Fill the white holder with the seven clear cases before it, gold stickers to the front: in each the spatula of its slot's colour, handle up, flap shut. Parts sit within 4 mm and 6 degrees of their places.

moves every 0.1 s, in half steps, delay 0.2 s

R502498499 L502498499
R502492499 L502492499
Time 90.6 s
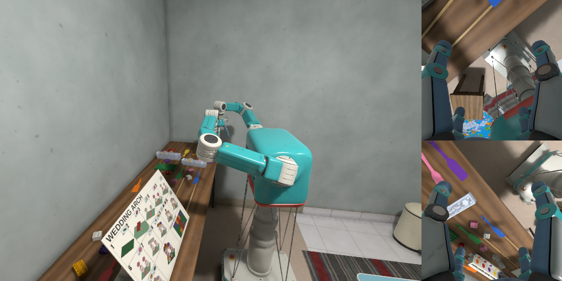C519 R517604589501600500497500400126t500427623i572500623m500572623r428500623e570563637 L504603509500600501503499600126t500573623i573500623m500427623r427500623e500568438

R502478499e498488501 L502478499e504474499
R502462499e497478503 L502462499e508454498
R502450499e492474502 L502450499e508446498
R502454499e492476502 L502454499e506454498
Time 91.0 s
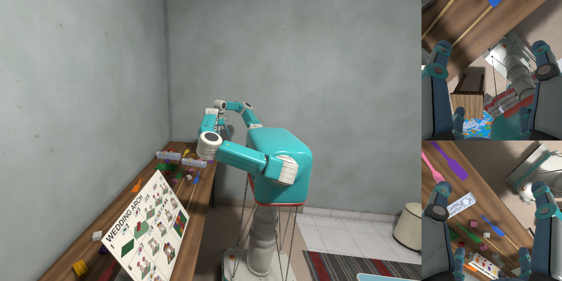C519 R517601589501600500497500400126t500427623i572500623m500572623r428500623e570563637 L504600509501600500503499600126t500573623i573500623m500427623r427500623e501565438

R502460499e495474504 L502460499e504458499
R500458500e495472504 L502458499e504456499
R502458501e496468501 L502456501e504454499
R502458499e496470501 L500458500e504454499
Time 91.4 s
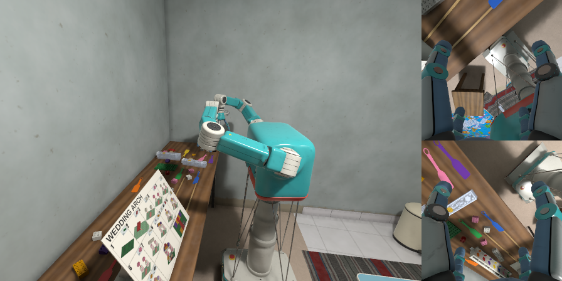C519 R518591589501600500497500400126t500427623i572500623m500572623r428500623e569557637 L504591509501600500503500600126t500573623i573500623m500427623r427500623e502555438

R500460500e492474502 L500462500e504456499
R500470500e495476504 L500470500e501462498
Re497488503 Le501478498
hold
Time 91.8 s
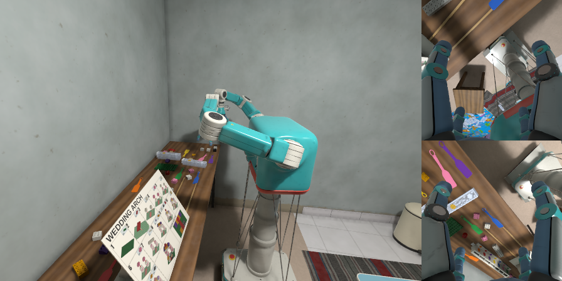C519 R517583589501600500497500400126t500427623i572500623m500572623r428500623e567550638 L504582509501600501503499600126t500573623i573500623m500427623r427500623e503544437

hold
hold
hold
hold
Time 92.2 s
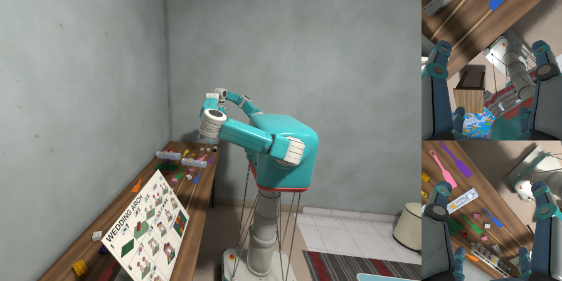C519 R517582589501600500497500400126t500427623i572500623m500572623r428500623e567549638 L504582509501600500503499600126t500573623i573500623m500427623r427500623e503542437

R498498501
R492498500499500504500
R484500500500500506500
R474504503499502511500
R462506504498502515500
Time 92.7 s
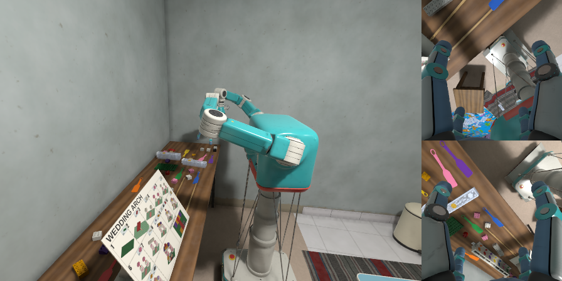C519 R516582589500600499497499400126t500427623i572500623m500572623r428500623e567549638 L504582509501600501503499600126t500573623i573500623m500427623r427500623e503542437

R452506507498500517500e494504500
R442508508499500521500e489506499
R432508510501500525500e487510499
R425510514501500527500e487510499
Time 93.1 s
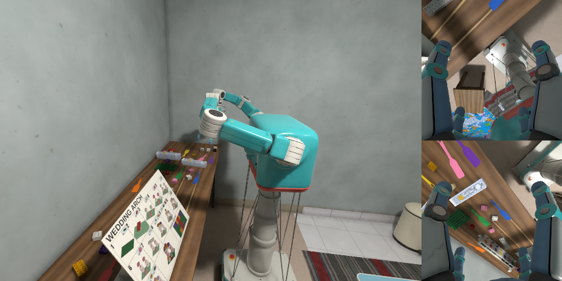C519 R508584590490599498496498400126t500427623i572500623m500572623r428500623e565551638 L504582509501600500503499600126t500573623i573500623m500427623r427500623e503541437

R418510518504498530500e485510498
R413508522507498533500e485516500
R405506526510496537500e483516498
R403506533514494538500e483518498
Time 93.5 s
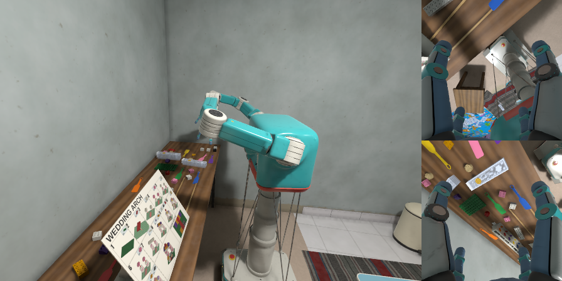C519 R491587594471596500497499400126t500427623i572500623m500572623r428500623e562553638 L504582509501600500503499600126t500573623i573500623m500427623r427500623e503541437

R401502533517490541500e482516496
R402500535522488542500e482518496
R404498535528484542500e480518495
R407494532534480542500e478520494
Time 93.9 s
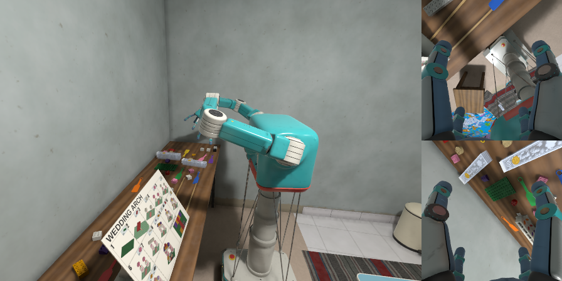C519 R469589600445584507501509400126t500427623i572500623m500572623r428500623e557557637 L504582509501600501503499600126t500573623i573500623m500427623r427500623e503542437

R409486525539476543500e479516493
R415476515541472545500e479516493
R421462501546466546500e481512493
R432452485551458548500e484510494
